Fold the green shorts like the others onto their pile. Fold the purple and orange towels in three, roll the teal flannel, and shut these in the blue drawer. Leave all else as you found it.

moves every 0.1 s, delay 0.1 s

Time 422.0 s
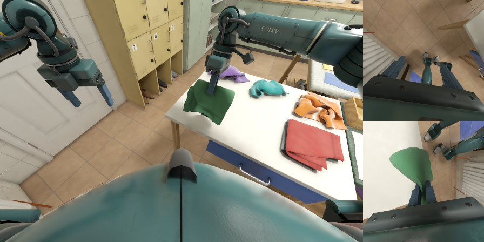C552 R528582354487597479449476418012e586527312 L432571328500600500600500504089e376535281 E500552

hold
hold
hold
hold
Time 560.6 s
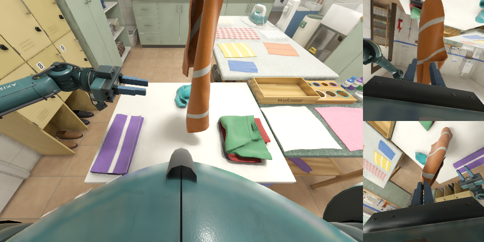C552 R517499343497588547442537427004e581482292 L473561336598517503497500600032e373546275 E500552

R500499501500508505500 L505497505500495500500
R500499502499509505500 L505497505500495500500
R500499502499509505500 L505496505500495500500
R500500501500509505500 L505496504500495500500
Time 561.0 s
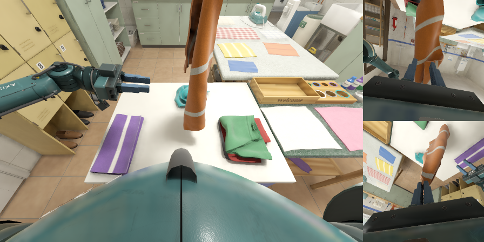C552 R517499343497588547431532435004e581482292 L475559338598517510490500600032e373545275 E500552

R500500501500509505500 L505496504500495500500
R500499502500509505500 L505497505500495500500
R500499502500509505500 L505497505500495500500
R500499502500509505500 L505497504500495500500
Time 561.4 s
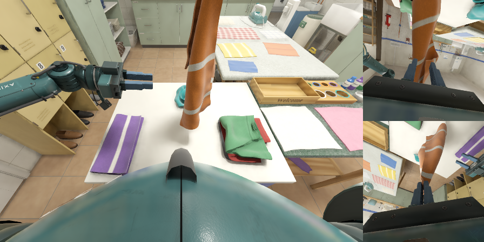C552 R517499344497588547421527445004e580481292 L477558340597517517483500599032e373544275 E500552

R500499501500509505500 L505497504500495500500
R500499501500509505500 L505497504500496500500
R500499501499509504500 L505496505500496499500
R500499502499509504500 L505496505500495499500
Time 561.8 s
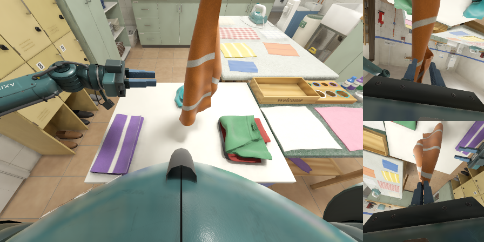C552 R517498345497588548413521455004e580481292 L479556342596517523476500597032e373543276 E500552

R499499502500509505500 L505497504500495500500
R500499501500509505500 L505497504500495500500
R500499501500509505500 L505496504500495500500
R500499502500509505500 L505497505500495500500
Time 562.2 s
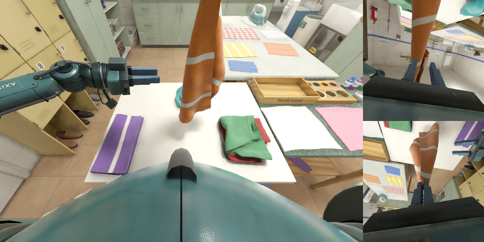C552 R517498345497588547407514467004e580481292 L481555344594517530470500595032e374542277 E500552

R500499502500509505500 L505497505500495500500
R500499502500509505500 L505497505500495500500
R500499501500509504500 L505497504500495501500
R500499501500509504500e499496497 L505497504500496500500
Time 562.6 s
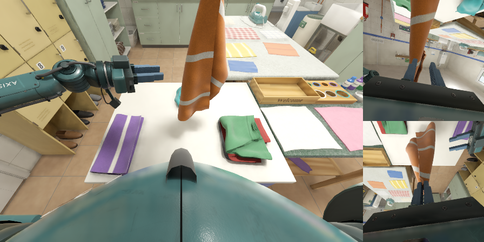C552 R517498346496588547403507479004e580481291 L484554346592517537463500593032e375540279 E500552

R500499501499509505500 L505497504500496500500
R500500502499509505500 L505497504500495500500
R500500502500508505500 L505496504500495500500
R500500501500507504500 L504497504500496500500
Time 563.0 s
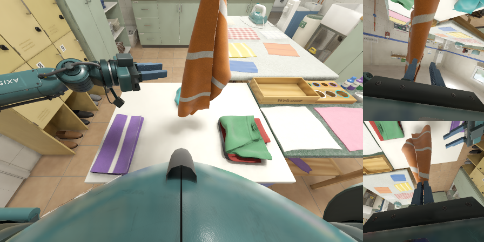C552 R517498347497588547400501492004e579480291 L486552347589517542457500590032e376535281 E500552

R500499501500506503500 L503498503500497500500
R500499501500504502500 L501499502500498500500
R500500500500502501500
hold
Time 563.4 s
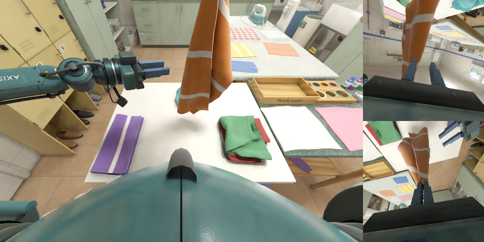C552 R517497347497588547400496500004e579480291 L487552349587517547453500588032e377531283 E500552

hold
hold
hold
hold
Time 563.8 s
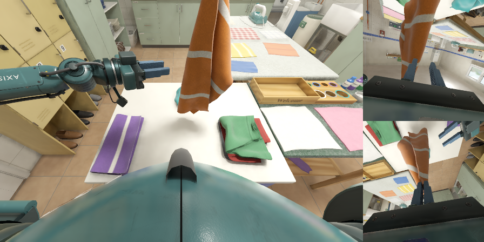C552 R517498347497588547400496500004e579480291 L487552349587517547453500588032e377531283 E500552

hold
hold
hold
hold
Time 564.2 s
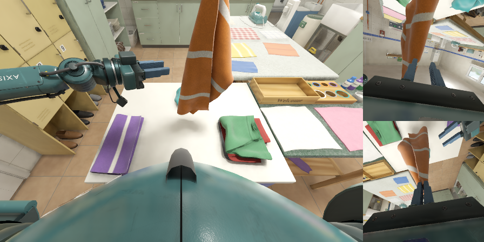C552 R517498347497588547400496500004e579480291 L487551349587517547453500588032e377531283 E500552

hold
hold
hold
hold
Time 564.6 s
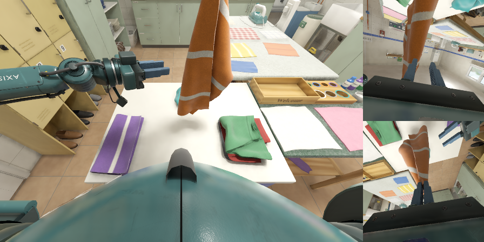C552 R517498347497588547400496500004e579480291 L487551349587517547453500588032e377531283 E500552

hold
hold
hold
hold
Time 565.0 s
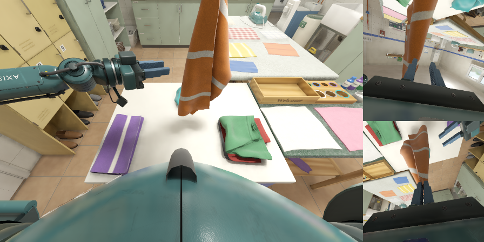C552 R517498347497588547400496500004e579480291 L487552349587517547453500588032e377531283 E500552

hold
hold
hold
hold
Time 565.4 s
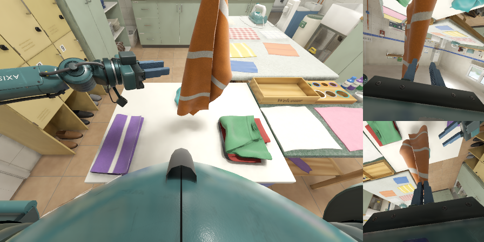C552 R517498347497588547400496500004e579480291 L487552349587517547453500588032e377531283 E500552

hold
hold
hold
hold
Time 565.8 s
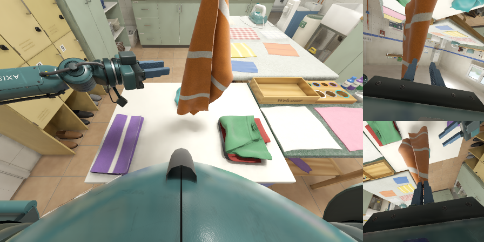C552 R517498347497588547400496500004e579480291 L487552349587517547453500588032e377531283 E500552

hold
hold
hold
hold
